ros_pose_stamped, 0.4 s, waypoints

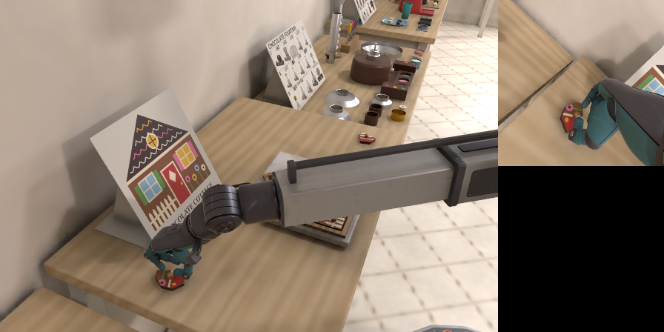R 586 687 23, 0 0 -100, 91 41 0, 7, tips 17 29 104, 18 66 105, 6 36 86, -8 31 79, -18 32 70. Base. Camera 29 1027 721, 59 -59 -55, -69 -72 4
pose: {position: {x: 0.5859, y: 0.6875, z: 0.0233}, orientation: {x: 0.544, y: 0.839, z: 0.002, w: 0.001}}
gripper: {position: 0.0066}
thumb: {thumb_x: 0.0174, thumb_y: 0.0294, thumb_z: 0.1041}
index: {index_x: 0.0181, index_y: 0.0660, index_z: 0.1050}
middle: {middle_x: 0.0062, middle_y: 0.0359, middle_z: 0.0861}
ring: {ring_x: -0.0084, ring_y: 0.0311, ring_z: 0.0786}
little: {little_x: -0.0182, little_y: 0.0320, little_z: 0.0702}
base: {forward: 0.0000, left: 0.0000, turn_left: 0.000}

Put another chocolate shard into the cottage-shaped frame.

pose: {position: {x: 0.5859, y: 0.6875, z: 0.0053}, orientation: {x: 0.544, y: 0.839, z: 0.001, w: 0.001}}
gripper: {position: 0.0000}
thumb: {thumb_x: 0.0174, thumb_y: 0.0337, thumb_z: 0.1041}
index: {index_x: 0.0183, index_y: 0.0596, index_z: 0.1038}
middle: {middle_x: 0.0061, middle_y: 0.0361, middle_z: 0.0864}
ring: {ring_x: -0.0085, ring_y: 0.0314, ring_z: 0.0774}
little: {little_x: -0.0181, little_y: 0.0321, little_z: 0.0706}
base: {forward: -0.0001, left: 0.0000, turn_left: 0.000}
